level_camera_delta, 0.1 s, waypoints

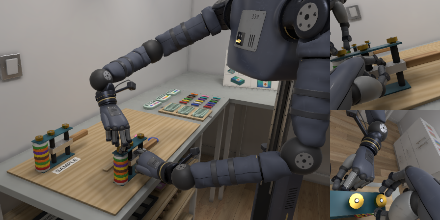R -127 428 804, 0 100 0, 56 0 -83, 29, tips 15 24 124, 24 69 125, 7 69 125, -10 40 66, -21 39 59. L -45 531 850, -24 72 65, 77 54 -33, 0, tips 33 -78 94, 29 -109 121, 6 -40 64, -10 -37 59, -22 -38 54. Camera 1423, 1 35 94, 100 -4 0

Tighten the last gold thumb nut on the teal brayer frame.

R498500499500421500501t500500500i500500500m500500500r500500500l500500500 L503513499497501496500t500500500i493526504m500500500r500500500l501501500
